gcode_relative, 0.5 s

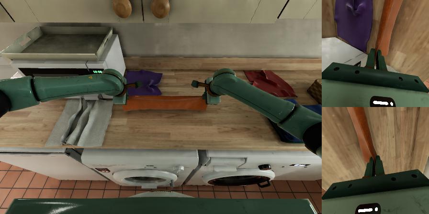R 557 -220 1033, 48 0 -88, 88 -1 48, 5. L 554 172 1036, 49 -1 -87, -87 1 -49, 6. Base. Head 0 52. Camera 101 0 1528, 62 0 -78, 0 -100 0

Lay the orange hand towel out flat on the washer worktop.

T1 G91 G1 X-31.9 Y0.0 Z-29.7 A-0.1 B-7.4 C0.0 S0.0
T2 G91 G1 X-31.6 Y0.4 Z-29.5 A0.0 B-7.4 C0.0 S7.0
